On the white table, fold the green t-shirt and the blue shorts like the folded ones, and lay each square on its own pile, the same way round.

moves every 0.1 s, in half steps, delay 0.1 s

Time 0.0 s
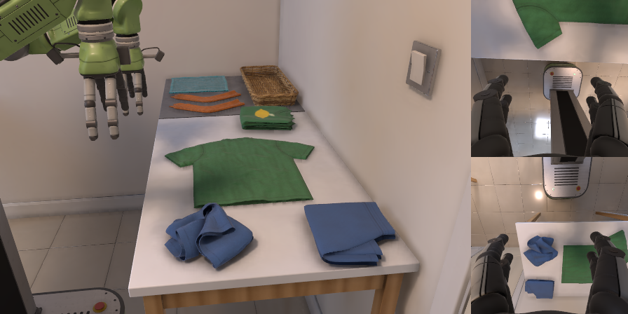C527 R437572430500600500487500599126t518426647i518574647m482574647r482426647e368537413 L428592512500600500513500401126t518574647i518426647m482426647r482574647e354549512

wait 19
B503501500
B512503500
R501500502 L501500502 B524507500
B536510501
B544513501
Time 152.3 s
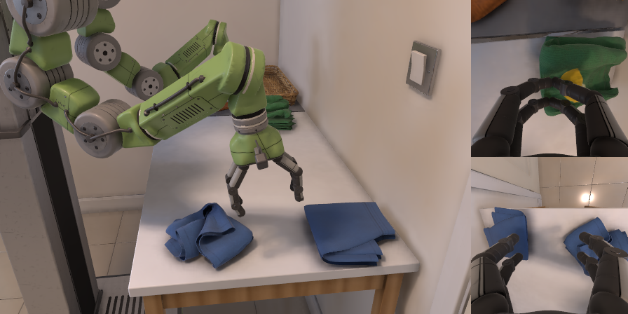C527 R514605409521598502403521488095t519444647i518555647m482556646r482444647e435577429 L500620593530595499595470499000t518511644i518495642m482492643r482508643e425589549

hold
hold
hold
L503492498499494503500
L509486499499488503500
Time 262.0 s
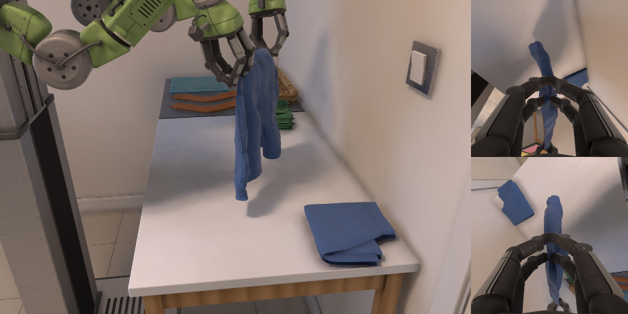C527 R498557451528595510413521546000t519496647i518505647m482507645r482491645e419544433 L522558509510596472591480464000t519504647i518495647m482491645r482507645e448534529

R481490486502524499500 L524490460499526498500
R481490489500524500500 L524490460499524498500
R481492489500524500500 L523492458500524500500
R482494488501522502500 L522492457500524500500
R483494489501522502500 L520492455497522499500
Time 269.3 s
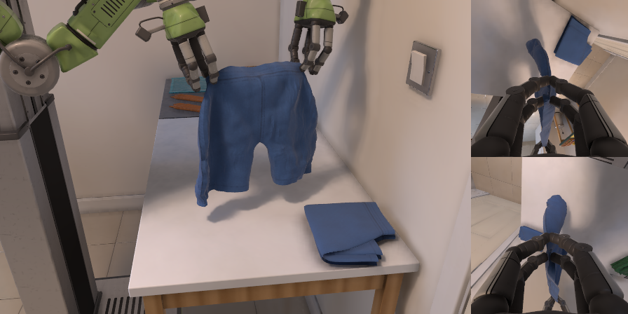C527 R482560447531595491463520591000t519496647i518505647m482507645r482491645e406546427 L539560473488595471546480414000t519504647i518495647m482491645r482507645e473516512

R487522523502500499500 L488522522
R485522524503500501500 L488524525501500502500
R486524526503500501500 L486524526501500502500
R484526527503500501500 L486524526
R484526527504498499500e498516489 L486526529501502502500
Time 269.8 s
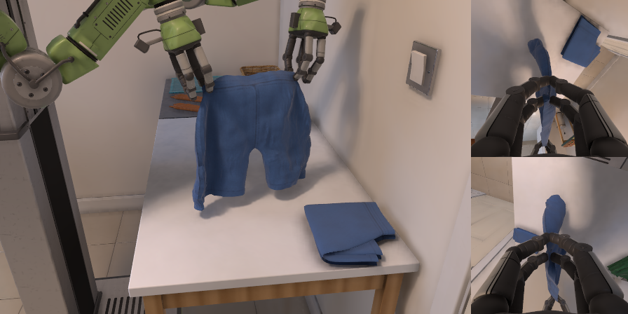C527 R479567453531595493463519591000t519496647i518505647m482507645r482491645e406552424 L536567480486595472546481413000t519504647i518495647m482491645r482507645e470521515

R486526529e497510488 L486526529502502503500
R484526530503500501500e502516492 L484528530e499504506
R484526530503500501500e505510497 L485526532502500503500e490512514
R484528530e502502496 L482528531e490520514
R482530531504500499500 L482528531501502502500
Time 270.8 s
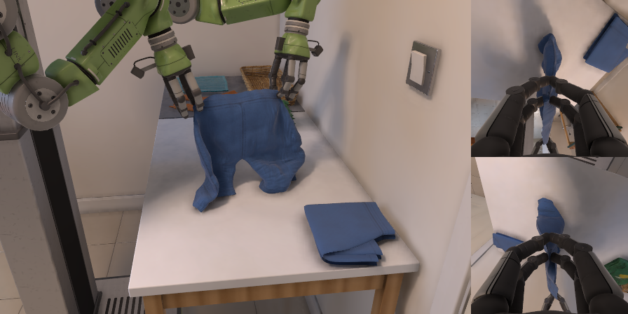C527 R471583469531595498462514591000t519496647i518505647m482507645r482491645e407560419 L529583496482595475546486412000t519504647i518495647m482491645r482507645e464529522

R482534531 L482534531502500503500
R482534531504498499500 L482534531
R482534531 L484534530501502502500
R484534530503500501500 L484534530501502502500
R484536530503500501500 L485536532502502503500
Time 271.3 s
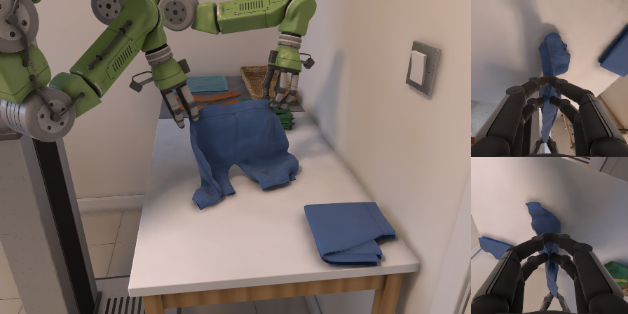C527 R467593478531595501461512591000t519496647i518505647m482507645r482491645e410565418 L524594505479595477545488411000t519504647i518495647m482491645r482507645e460535526

R484536530504498499500 L487536531
R484532527504498499500 L486532526503500501500
R489518517 L489520517503500501500
L494504506
hold
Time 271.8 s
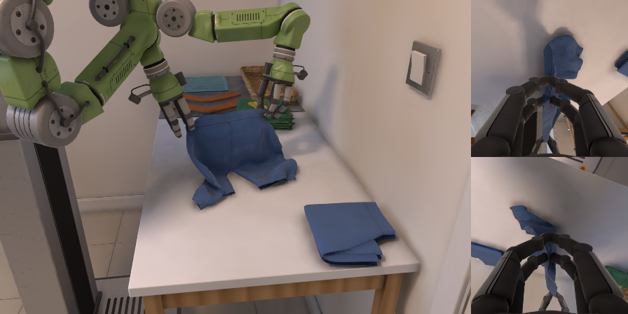C527 R464601485531595503460510591000t519496647i518505647m482507645r482491645e411567418 L521602511477595478545490411000t519504647i518495647m482491645r482507645e458538528

hold
hold
hold
hold
R493516512503500501500e501492497 L493514512501500502500
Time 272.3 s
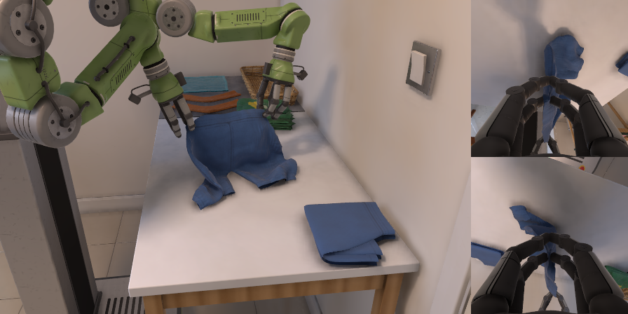C527 R464601484531595504460510591000t519496647i518505647m482507645r482491645e411567418 L521601511477595479545491411000t519504647i518495647m482491645r482507645e458538528

R487532523 L487528523
R484536527503500501500 L483534528501500502500
R484534527504500499500 L483534528501502502500
R484532530504498499500 L486532529503502501500
R486532529503498501500 L486532529
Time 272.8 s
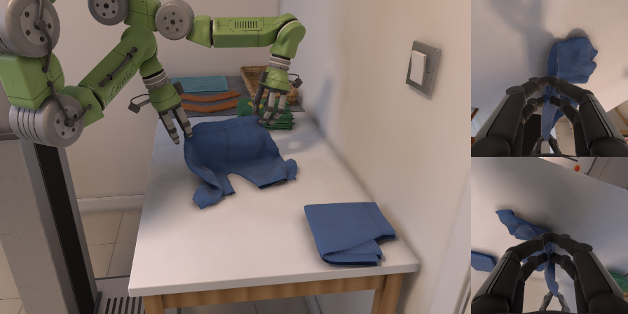C527 R461610492531595506460507591000t519496647i518505647m482507645r482491645e413568418 L518610518475595480544493410000t519504647i518495647m482491645r482507645e457541531

R486532526 L484532527501500502500
R483532526503500501500 L486530526501500502500
R484528527 L486530526
R486528526 L486528526503500501500
R488528525501498502500 L487528523
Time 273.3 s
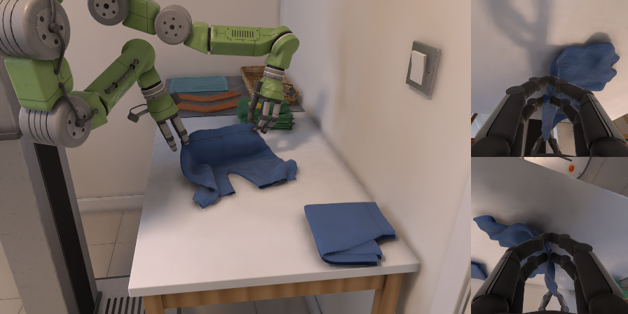C527 R457619499531595507460506591000t519496647i518505647m482507645r482491645e415570422 L514619526474595481544494410000t519504647i518495647m482491645r482507645e455544533

R487528523 L487526523502502499500
R486526522503500501500 L487526523
R487524521503500501500 L488524522
R490522521 L490524521503500501500
R489522519 L489522519
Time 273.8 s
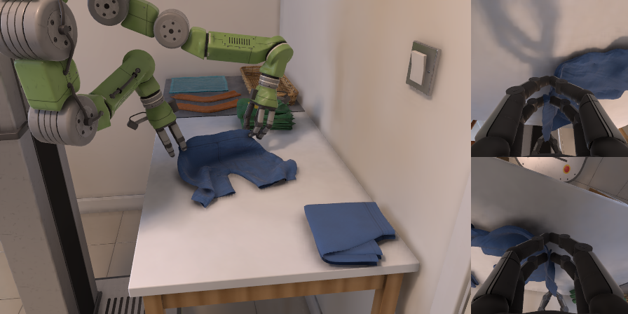C527 R454626506530595508459505591000t519496647i518505647m482507645r482491645e417571426 L511627532474595483544495410000t519504647i518495647m482491645r482507645e453547536

R489522519503500501500 L489522519
R489520519 L491520518
R489520517 L489518517
R491518516501498502500 L491516516
R490516514 L490516514
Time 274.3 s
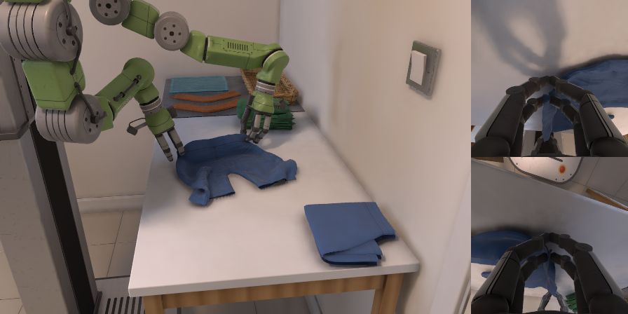C527 R452632510530595509459504591000t519496647i518505647m482507645r482491645e418572429 L509632537474595483544496410000t519504647i518495647m482491645r482507645e453549537

R492514513 L492514513503502501500
R494508506 L496508508
L498502501500500500500
hold
L497498499
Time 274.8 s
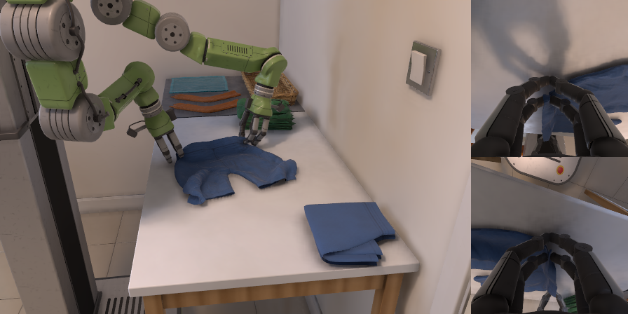C527 R451635513529595510459503591000t519496647i518505647m482507645r482491645e418572431 L508635539473595483543496410000t519504647i518495647m482491645r482507645e453549538

Rt500530480i500458468m500463474r500537475
R498500501t500522486i500468478m500471482r500530483
R497500502t500508495i500486492m500487495r500515495
R497500502t500492500i500507499m500505501r500497501
R497498502t500496500i500504499m500501501r500501501
R497498502t500492500i500509500m500507501r500495501
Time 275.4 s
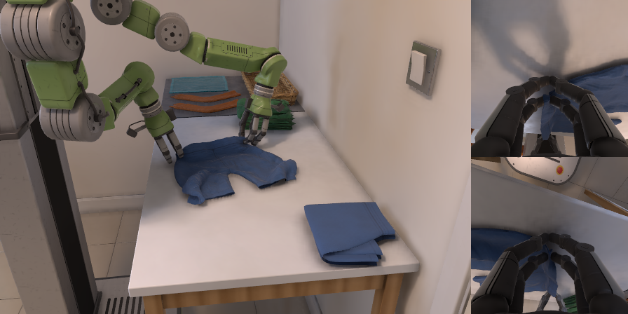C527 R451635513529595510459503591001t519491647i518508646m482510646r482489646e419572431 L508635539473595484543496410000t519504647i518495647m482491645r482507645e453549538

R497498502t500497500i500504500m500503500r500498500
R497500502t500493500i500508500m500508500r500492500
R497500502t500498500i500502500m500502500r500498500
R497498502t500493500i500507500m500506500r500494500
R498496501502500499500r500496500
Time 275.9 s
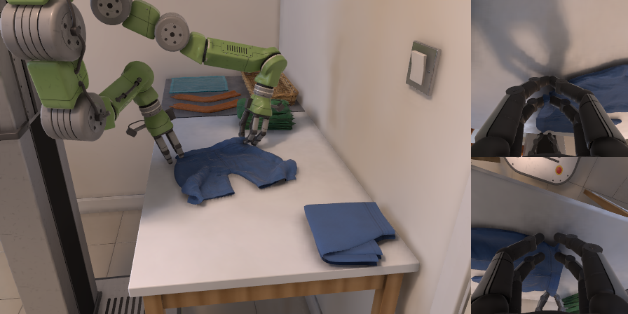C527 R450635514529595510459503591015t519484647i518515646m482516647r482484647e419572432 L508635539473595484543496410000t519504647i518495647m482491645r482507645e453549538

R497482495503498498500
R495466489503496498500
R494460487504496499500
R497462485506494498500
R499468481503488498500
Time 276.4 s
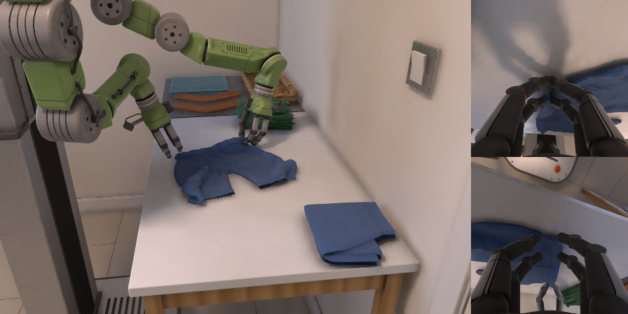C527 R449627513530594514456500590024t519480647i518519646m482520647r482480647e418571429 L508635539473595483543496410000t519504647i518495647m482491645r482507645e453549538

R501476480498482501500
R503480476497478502500
R504482471495474503500
R508482466493472504500
R510482464494472506500
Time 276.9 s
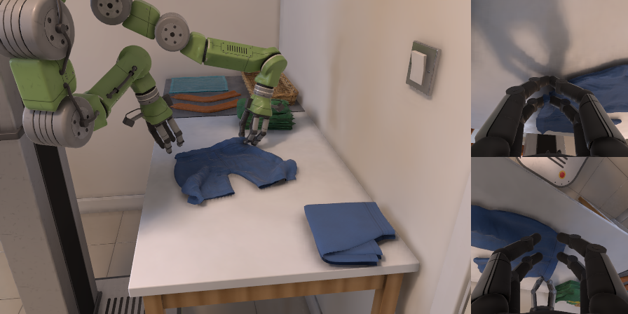C527 R451621505523596518437501577024t519480647i518520646m482520647r482480647e415570420 L508635539473595483543496410000t519504647i518495647m482491645r482507645e453549538

R512484461493470504500
R514484457493468504500
R515488454493468504500
R515490454493468504500
R516492456493466504500
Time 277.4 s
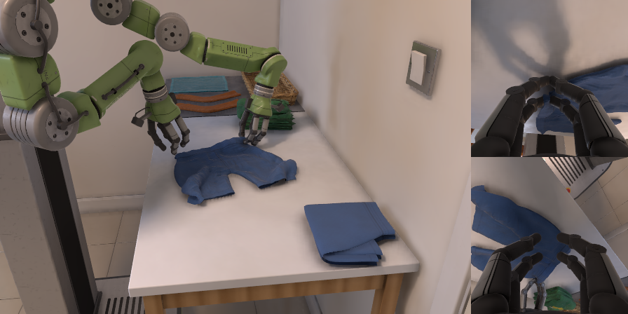C527 R455617493513597518417501555024t519480647i518520646m482520647r482480647e409568416 L508635539473595484543496410000t519504647i518495647m482491645r482507645e453549538

R516494456493464504500
R517498457492464503500
R517500457491464501500
R517500460492464498500
R518500459493464497500
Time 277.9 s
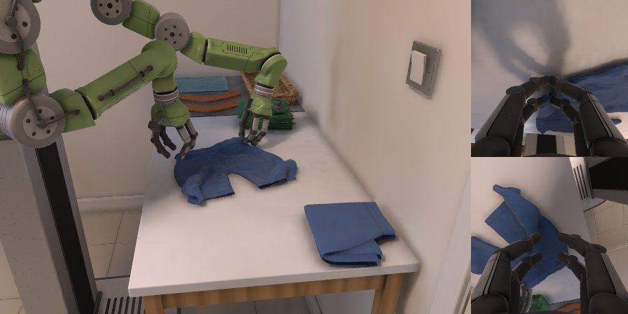C527 R460616482504599515403501524024t519480647i518520646m482520647r482480647e404566417 L508635539473595484543496410000t519504647i518495647m482491645r482507645e453549538

R519500461493464497500
R519502461493464497500
R519502461492464498500
R520502462493466500500
R522502464494466499500
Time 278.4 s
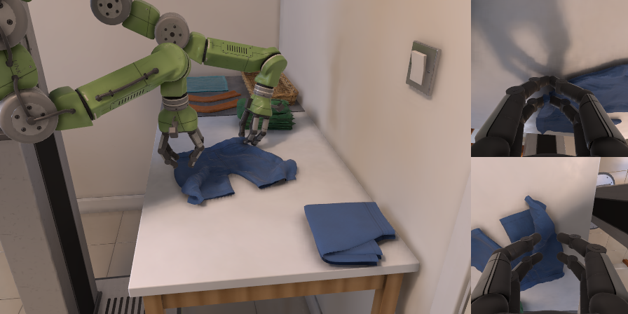C527 R465617471501599511400502490024t519480647i518520646m482520647r482480647e402565421 L508635539473595484543497410000t519504647i518495647m482491645r482507645e453549538

R520504465493466497500
R519506468493468497500
R521506469494470499500
R521506469494472499500
R519506471494472499500
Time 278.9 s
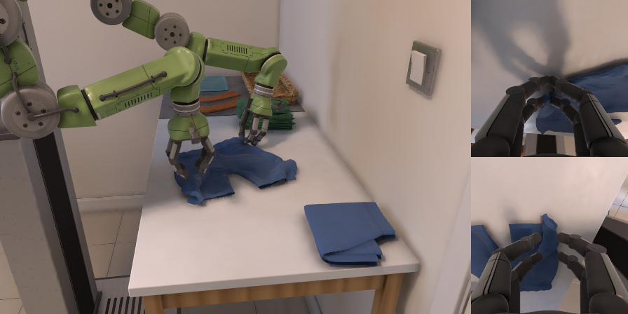C527 R472619462499600506408502461024t519480647i518520646m482520647r482480647e403565425 L508635539473595484543497410000t519504647i518495647m482491645r482507645e453549538

R518506473496474498500
R518508476496476498500
R516508477494476499500
R516506477494478499500
R516508480496480498500
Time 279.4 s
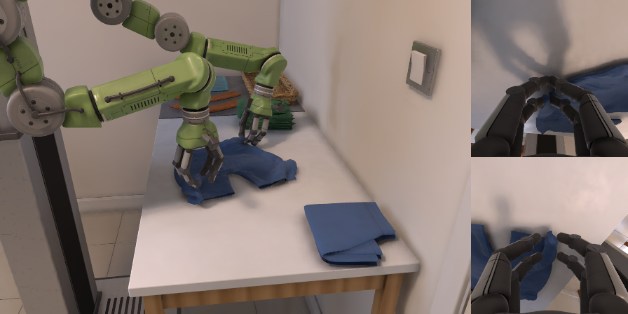C527 R476621455499600502418501442024t519480647i518520646m482520647r482480647e404565427 L508635539473595484543497410000t519504647i518495647m482491645r482507645e453549538

R512508482496484498500
R505504489497490499500
R501500497
hold
hold
R498506501
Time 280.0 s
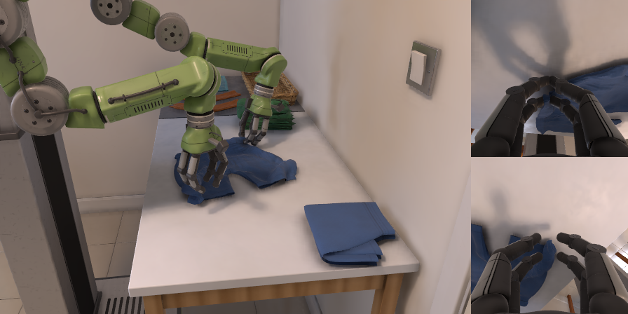C527 R479622452500600500425500434024t519480647i518520646m482520647r482480647e406565429 L508635539473595484543497410000t519504647i518495647m482491645r482507645e453549538

R498512501
R498518501
R498520501502498499500
R497522499
R497524499499498498500
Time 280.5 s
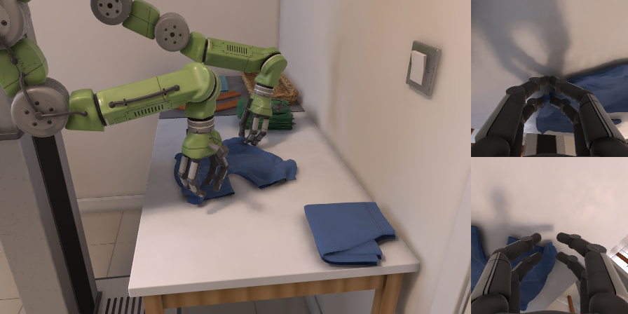C527 R479627453500600501425500434024t519480647i518520646m482520647r482480647e405566428 L508635539473595484543497410000t519504647i518495647m482491645r482507645e453549538

R498524501499498498500
R498524501
R497524502500498500500
R496522501
R498518501
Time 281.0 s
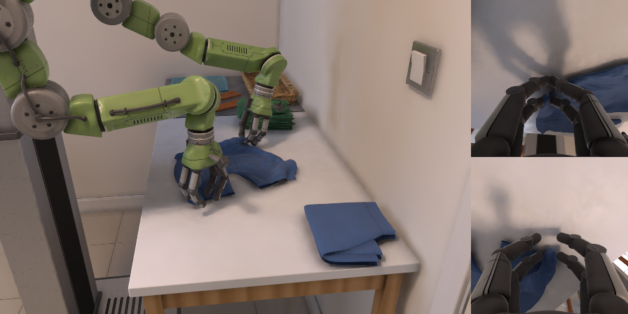C527 R479634453500600500426500432024t519480647i518520646m482520647r482480647e406567428 L508635539473595484543497410000t519504647i518495647m482491645r482507645e453549538

R498514501
R497508499
R499502498
hold
Rt500503500i500498500m500497500r500503500
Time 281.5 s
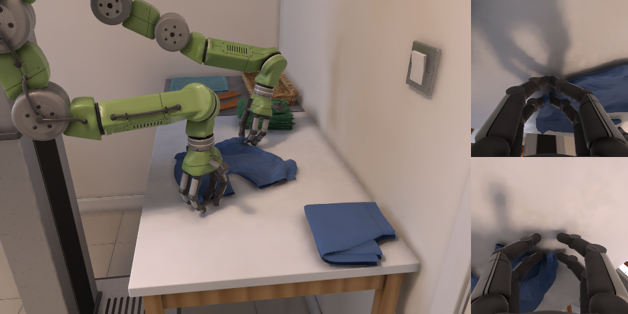C527 R479636453500600500426500433024t519480647i518520646m482520647r482480647e406567428 L508635539473595484543497410000t519504647i518495647m482491645r482507645e453549538

R497498499500498500500t500504499i500495499m500494498r500506498
Rt500511496i500485495m500484494r500516494
Rt500502499i500498499m500497499r500504499
Rt500507498i500491497m500491497r500510497
Rt500497502i500504503m500504503r500495503
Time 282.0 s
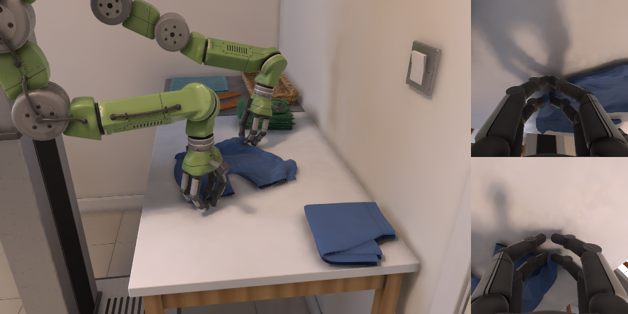C527 R478636453500600500427500432006t519488644i518510644m482510644r482491644e406567428 L508635539473595484543497410000t519504647i518495647m482491645r482507645e453549538

Rt500501500i500497500m500497500r500503500
Rt500510496i500485494m500485494r500515494
Rt500502501i500500501m500500501r500499501
Rt500501500i500498500m500496499r500503499
Rt500507497i500489495m500484493r500515493
Rt500499501i500501501m500499500r500500501
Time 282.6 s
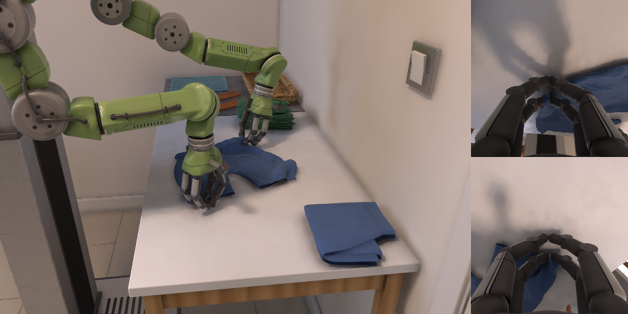C527 R478636453500600500427500432000t519491645i518507644m482509645r482492645e406567428 L508635539473595484543497410000t519504647i518495647m482491645r482507645e453549538

Rt500505498i500493497m500491496r500510496
Rt500497502i500504503m500504501r500496501
Rt500501502i500500503
Rr500496502
Rt500503501i500497501m500502501r500498501
Rt500505500i500495500r500499501
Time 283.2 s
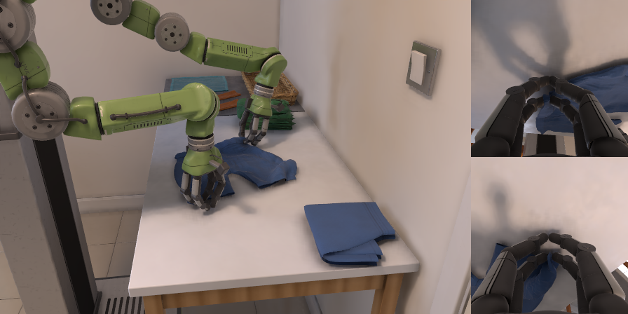C527 R478636453500600500427500432000t519491647i518506647m482511646r482489646e406567428 L508635539473595484543497410000t519504647i518495647m482491645r482507645e453549538

Rt500506500i500494500m500501501
Rt500507499i500494499
Rt500507496i500490495m500493497r500507497
Rt500518490i500473485m500476489r500524489
Rt500528482i500460471m500464478r500536478
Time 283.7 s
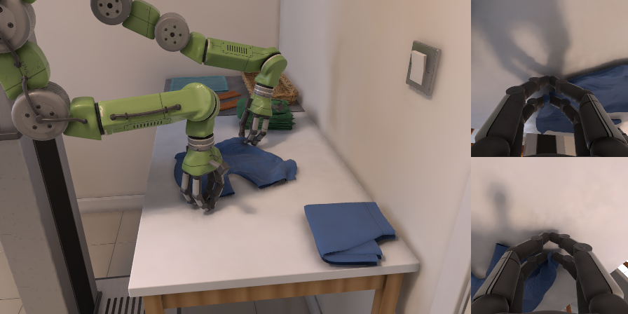C527 R478636453500600500427500432000t519494647i518505648m482508645r482492645e406567428 L508635539473595484543497410000t519504647i518495647m482491645r482507645e453549538

Rt500531479i500456465m500463474r500537474
Ri500457466
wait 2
R496496498502504496500
R493490497504506495500
R491488497504508495500
R489488495504510495500
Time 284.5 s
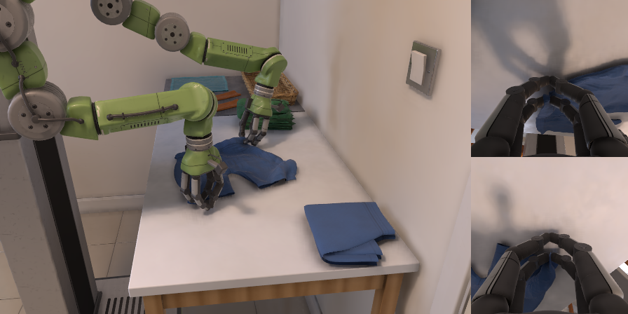C527 R478635453502600501425502434000t519496646i518505648m482508645r482493645e404567428 L508635539473595484543497410000t519504647i518495647m482491645r482507645e453549538

R488488493503510493500
R487488494503510493500
R485490496506512494500
R485490496507512493500
R485492496506514491500
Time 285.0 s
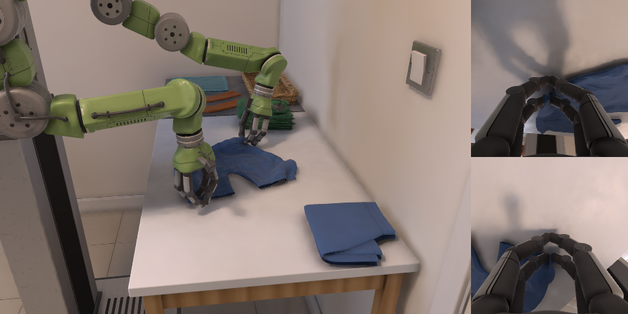C527 R475632452508600505419509442000t519496646i518505648m482508645r482493645e397565426 L508635539473595484543497410000t519504647i518495647m482491645r482507645e453549538

R482494495504514492500
R483496497504512492500m500463475
R483498497506512491500
R481500496505514489500
R479500497504514488500
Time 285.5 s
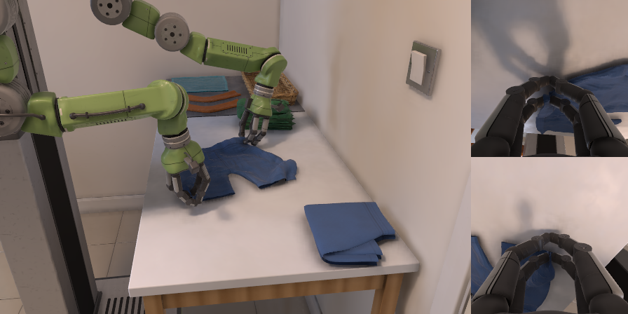C527 R471631451517598509413520454000t519496646i518505648m482508645r482493645e386562423 L508635539473595484543497410000t519504647i518495647m482491645r482507645e453549538

R478502500506512487500
R480502499506510487500
R480504499505510489500
R480506499503512491500
R479506502503512491500
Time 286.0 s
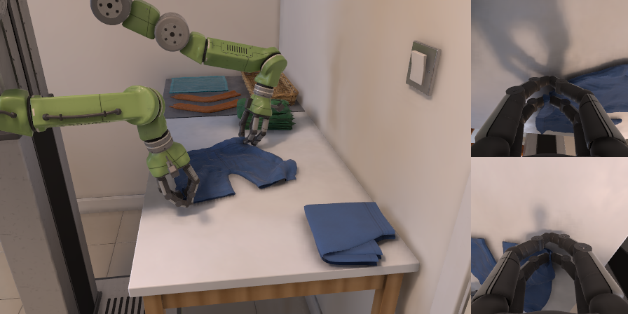C527 R466632450529595510411531465000t519496646i518505648m482508645r482493645e377557416 L508635539473595484543497410000t519504647i518495647m482491645r482507645e453549538

R482508502505510489500
R484508501505508489500
R481508501504508492500
R484508501503506493500
R487506502503506493500
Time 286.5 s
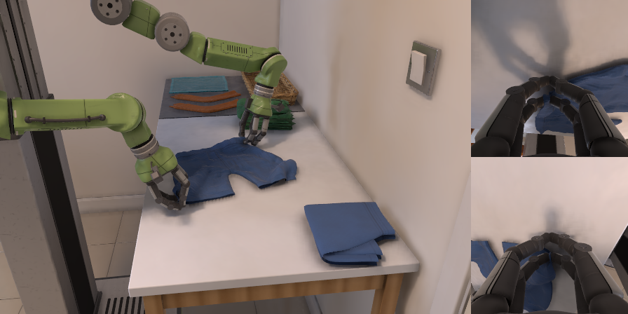C527 R462634451537592511411538474000t519496646i518505648m482507645r482493645e375554408 L508635539473595484543497410000t519504647i518495647m482491645r482507645e453549538

R491504501
hold
hold
hold
hold
hold
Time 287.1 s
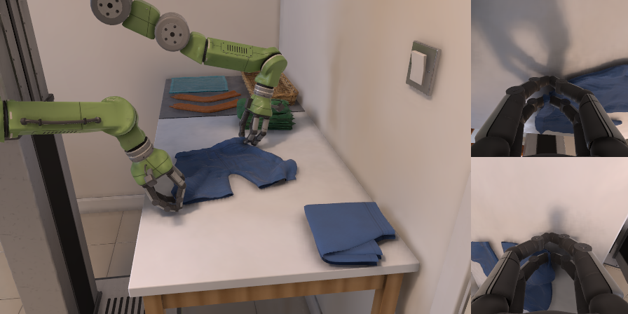C527 R461635451540591511412541477000t519496646i518505648m482507645r482493645e375553403 L508635539473595484543497410000t519504647i518495647m482491645r482507645e453549538

hold
Rm500465475
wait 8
R494500499t500527482i500460470m500468478r500534477 Lt500473482i500538472m500535477r500467478
R492500498t500515491i500475485m500480490r500522489 L497498502t500485491i500523486m500523489r500479490
Rt500497498i500500496m500500499r500501499 L496498505t500503498i500499497m500502499r500500499
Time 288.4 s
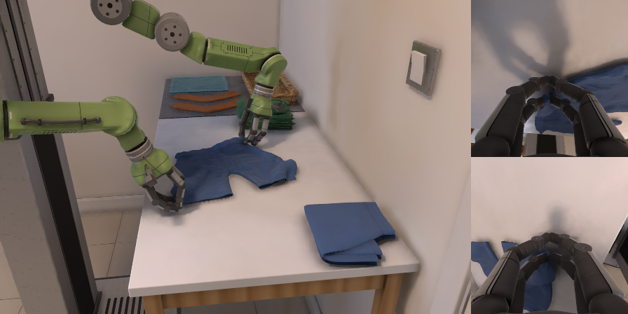C527 R460635451540591511412541477000t519496646i518505648m482506645r482492645e375553403 L508635539473595484543497410000t519504647i518495647m482491645r482507645e453549538

R494498499t500496500i500504499m500502502r500499501 L496500505t500505500i500496500m500500501r500502502
R493498497t500492500i500510499m500508502r500493501 L496500505t500509500i500490500m500494501r500508502
R493500497t500496501i500506501m500506502r500495501 L496498505t500505501i500494501m500496501r500506502
R494500499t500492500i500509500m500509500r500491500 L496498505t500508500i500491500m500491500r500510500
R494500499t500497500i500503500m500502500r500498500 Lt500502500i500497500m500498500r500503500
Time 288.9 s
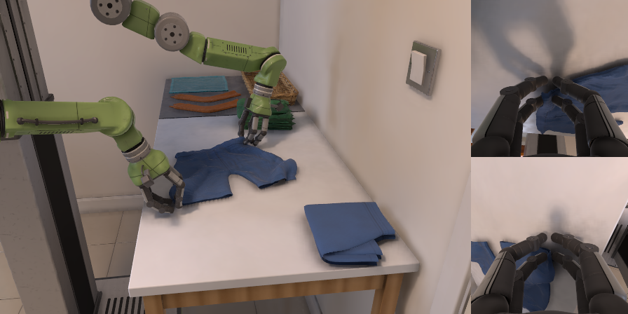C527 R459635450540591511412541477008t519488646i518512647m482513647r482487647e375552402 L508635541473595484543497410009t519513646i518488646m482487647r482514647e452549539

R493500497t500494500i500506500m500505500r500495500 L497500502t500506500i500493500m500494500r500505500
R492496498m500503500 L496496505r500503500
R489486498498500501500 L496484505502496499500
R485474496499500503500 L497472502502494496500
R485468496499500506500 L497464502503492493500
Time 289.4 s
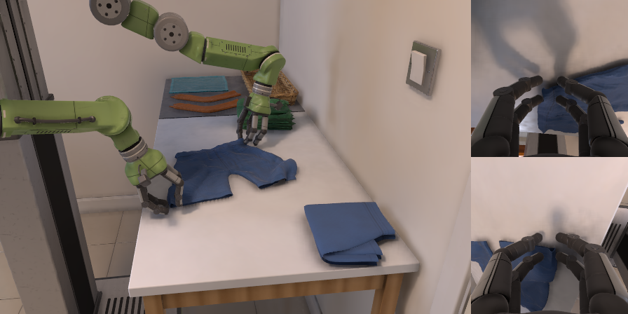C527 R457633449539592510412540476021t519481646i518518647m482519647r482481647e374550399 L507633542474595484545497411023t519520647i518481646m482480647r482520647e450550539

R488468496 L495464503503490493500
R493472497498498504500 L498468504504490495500
R500476500499498506500 L499476503504488495500
R508480504497500507500 L499482503505484497500
R517480508497500507500 L498488504503482498500
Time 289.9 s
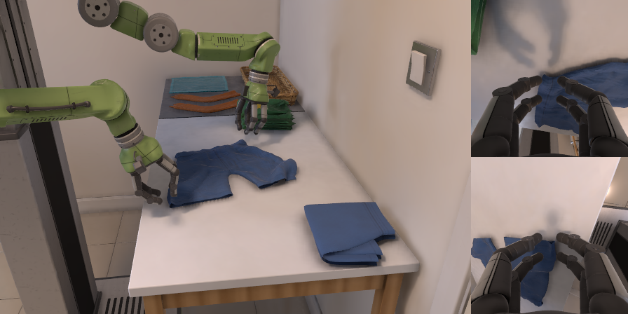C527 R456625449534593509410536475022t519481646i518519647m482519647r482481647e373549401 L507625542482597485554497416024t519520647i518480646m482480647r482520647e444550538

R526478509498500508500 L497490502503480498500
R532480512498498508500 L497490502503478498500
R540480517497498507500 L495488503503478498500
R548482518496500508500 L495490503506476498500
R555482521497500509500 L497492502506476498500
